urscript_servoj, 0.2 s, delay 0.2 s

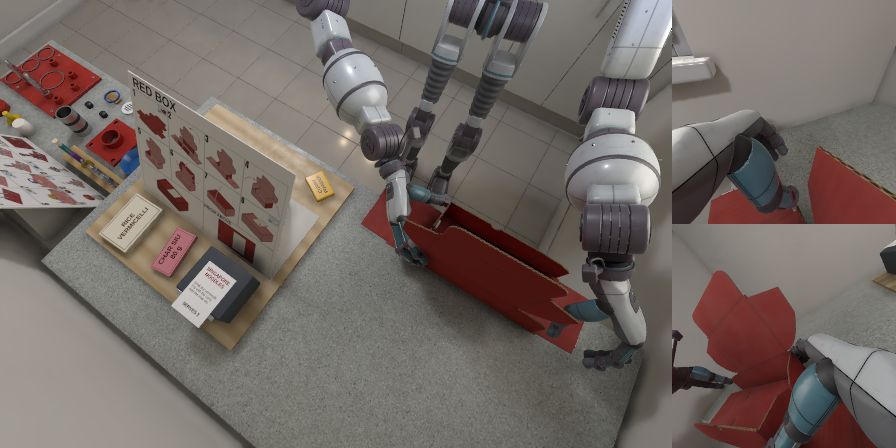R joints 33 32 -55 93 21 -10 96, 672 65 893, 13 93 -33, 99 -13 3, 119, tips 20 -20 147, 32 139 145, 8 139 150. L joints 31 15 -6 89 -15 -78 85, 801 376 916, 46 -12 -88, -31 -95 -3, 54, tips 21 -21 153, 30 -96 154, 6 -96 155. Torso joints 568. Base. Camera 1010 -28 1620, -33 -17 -93, -41 91 -2
servoj([0.5836, 0.5505, -0.9615, 1.6236, 0.3708, -0.1745, 1.6668]) # right
rq_move(0) # right
set_thumb([0.020, -0.020, 0.147]) # right
set_index([0.032, 0.139, 0.145]) # right
set_middle([0.008, 0.139, 0.150]) # right
servoj([0.5376, 0.2636, -0.1060, 1.5527, -0.2677, -1.3550, 1.4777]) # left
rq_move(138) # left
set_thumb([0.021, -0.021, 0.153]) # left
set_index([0.030, -0.096, 0.154]) # left
set_middle([0.006, -0.096, 0.155]) # left
set_torso([0.568])
set_base([0.000, 0.000, 0.0000])

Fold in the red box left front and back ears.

servoj([0.5813, 0.5496, -0.9619, 1.6200, 0.3662, -0.1681, 1.6627]) # right
set_thumb([0.014, 0.008, 0.152]) # right
set_index([0.032, 0.122, 0.150]) # right
set_middle([0.006, 0.121, 0.153]) # right
servoj([0.5483, 0.2489, -0.1736, 1.5108, -0.3268, -1.2631, 1.4746]) # left
set_index([0.030, -0.095, 0.154]) # left
set_middle([0.006, -0.096, 0.154]) # left
